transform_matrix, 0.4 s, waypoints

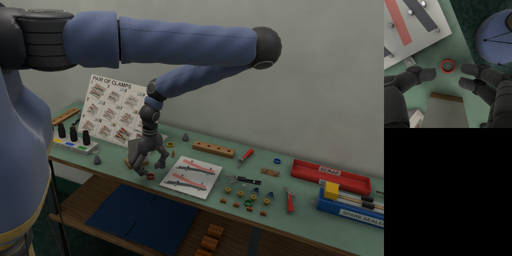R 349 -487 40, 0 0 -100, -49 87 0, 40, tips 0 -32 159, 15 31 160, -15 31 160. Base. Camera -735 -443 863, 85 -16 -49, -16 -99 6
matrix: -0.874 -0.486 0.001 0.349 -0.486 0.874 0.000 -0.487 -0.001 -0.001 -1.000 0.040; gripper: 0.040; thumb: 0.000 -0.032 0.159; index: 0.015 0.031 0.160; middle: -0.015 0.031 0.160
base: 0.000 0.000 0.000

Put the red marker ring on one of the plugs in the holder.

matrix: -0.874 -0.486 0.002 0.350 -0.486 0.874 0.000 -0.487 -0.001 -0.001 -1.000 0.004; gripper: 0.041
